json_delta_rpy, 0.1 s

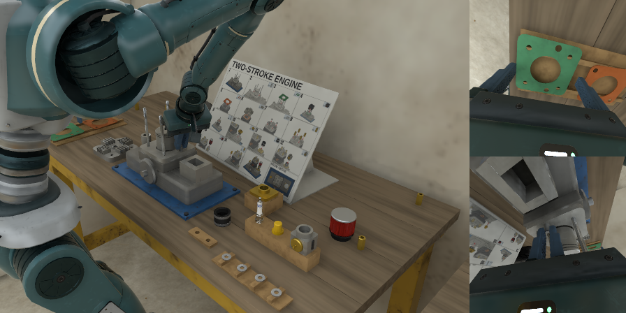R 360 23 122, 11 48 -87, -97 24 2, 9. L 258 555 40, 1 -1 -100, 100 1 1, 110. Base. Camera -235 -821 619, 61 65 -46, 73 -68 0

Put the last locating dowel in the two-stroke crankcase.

{"right": {"position": {"x": 0.0, "y": 0.5, "z": -3.0}, "grip": 0.00}}
